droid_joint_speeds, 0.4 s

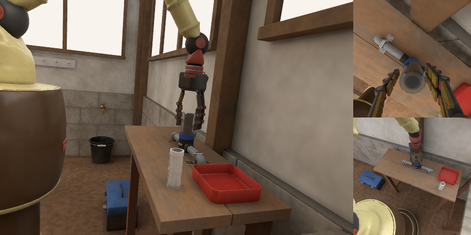R joints 0 38 3 104 0 34 138, 618 0 109, -1 0 -100, 67 -74 0, 67. Torso joints 260. Camera 364 -792 270, 25 95 -17, 97 -24 10

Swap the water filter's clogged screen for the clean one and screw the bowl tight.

[0.00, 0.00, 0.00, 0.00, 0.00, 0.00, 0.00, 0.75, 0.000]
